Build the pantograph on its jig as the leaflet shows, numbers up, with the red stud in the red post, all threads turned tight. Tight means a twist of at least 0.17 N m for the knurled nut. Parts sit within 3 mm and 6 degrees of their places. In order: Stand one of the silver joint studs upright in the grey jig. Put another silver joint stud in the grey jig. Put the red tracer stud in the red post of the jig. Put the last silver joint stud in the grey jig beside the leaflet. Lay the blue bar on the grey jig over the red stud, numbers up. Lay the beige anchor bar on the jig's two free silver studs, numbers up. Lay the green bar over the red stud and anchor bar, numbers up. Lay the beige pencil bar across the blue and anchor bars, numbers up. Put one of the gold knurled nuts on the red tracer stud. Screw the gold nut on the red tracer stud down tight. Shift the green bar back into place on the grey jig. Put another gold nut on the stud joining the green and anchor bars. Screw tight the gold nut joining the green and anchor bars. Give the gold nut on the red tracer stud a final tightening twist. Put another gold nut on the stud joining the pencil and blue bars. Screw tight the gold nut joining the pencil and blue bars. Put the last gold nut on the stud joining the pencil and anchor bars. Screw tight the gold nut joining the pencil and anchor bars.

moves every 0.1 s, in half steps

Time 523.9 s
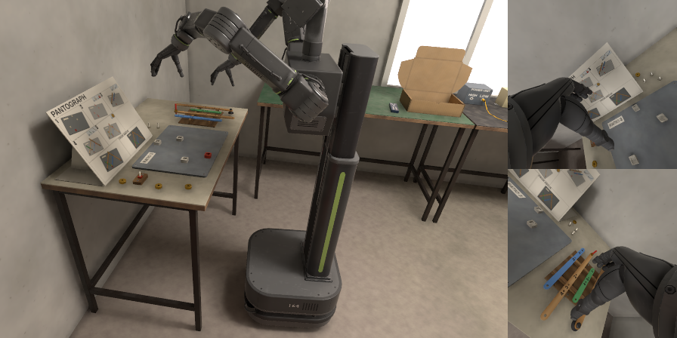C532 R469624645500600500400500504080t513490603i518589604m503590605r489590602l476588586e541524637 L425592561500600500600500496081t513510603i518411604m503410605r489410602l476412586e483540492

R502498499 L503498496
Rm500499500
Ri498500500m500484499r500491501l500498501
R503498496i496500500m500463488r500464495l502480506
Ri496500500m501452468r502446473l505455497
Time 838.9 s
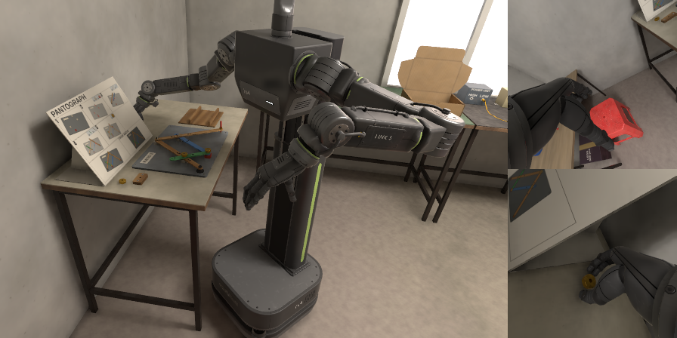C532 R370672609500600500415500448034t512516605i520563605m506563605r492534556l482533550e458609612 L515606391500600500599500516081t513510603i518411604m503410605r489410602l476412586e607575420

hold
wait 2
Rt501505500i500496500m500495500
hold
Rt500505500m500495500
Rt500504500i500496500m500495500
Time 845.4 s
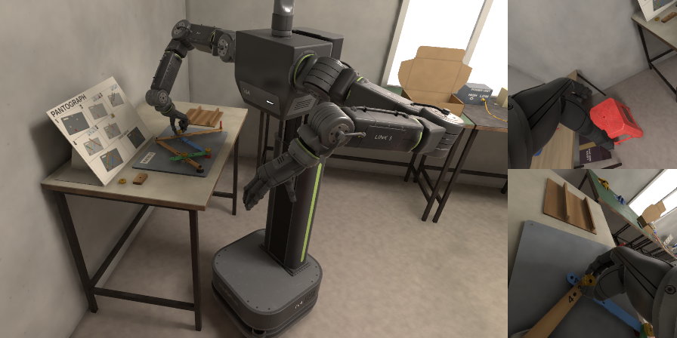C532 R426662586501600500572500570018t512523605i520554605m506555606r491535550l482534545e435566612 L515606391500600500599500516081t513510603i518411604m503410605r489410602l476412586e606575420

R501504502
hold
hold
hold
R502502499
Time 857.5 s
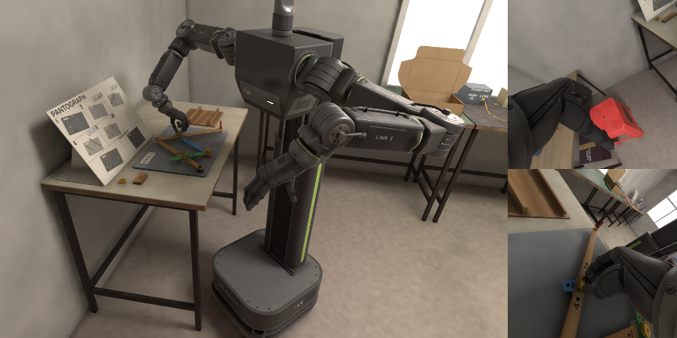C532 R427661586500600500599500517012t513526605i520551605m505550604r492534556l482533550e438566616 L515606391500600500599500516081t513510603i518411604m503410605r489410602l476412586e606575420

R498508501501654502500m500502501
R496506502500658500500m500503502
R496506502500660500500m500504502
R497506504500660500500e560470535
R497506504500660500500
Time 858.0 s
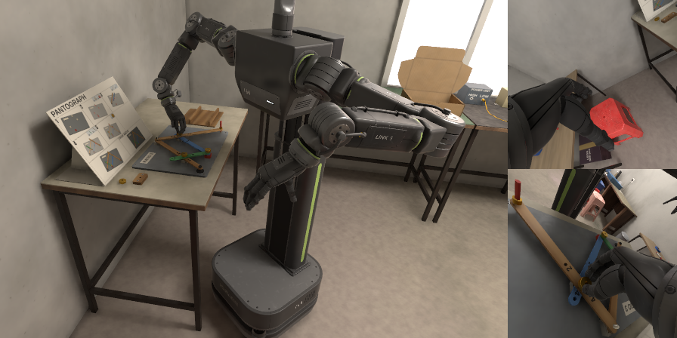C532 R426661586500600500560500420012t512526605i520551605m505550604r492534556l482533550e447559621 L515606391500600500599500516081t513510603i518411604m503410605r489410602l476412586e606575420

R498506505500660500500t502502500m500504503e592484543
R499506507500660500500m500505503e617502548
R500502504500662500500e632510546
R502500504497616499500
R500494500496524500500t501500500
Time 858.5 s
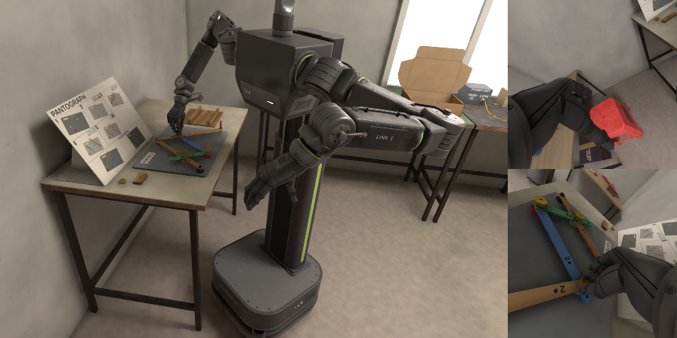C532 R426661586500600501467501406011t513528604i520552605m505552605r492534556l482533550e467557630 L516606391500600500599500516081t513510603i518411604m503410605r489410602l476412586e606575420

R498494501497434499500t500499500
R497494499500376500500
R498496501500354500500t499499500m500499499
R499498503500346500500m500497499
R499498503502344499500m500497499
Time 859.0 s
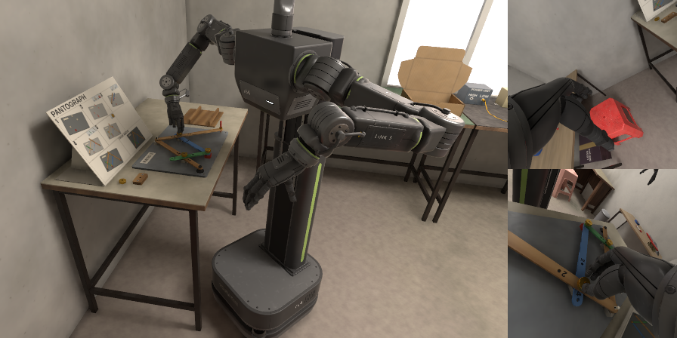C532 R426660586499600500550500413012t513527604i520552605m505553606r492534556l482533550e458561627 L515606391500600500599500516081t513510603i518411604m503410605r489410602l476412586e606575420

R499498503502344499500m500498499
R498500501502344499500
R498500501502344499500
R498500501502358499500
R500498500504388498500
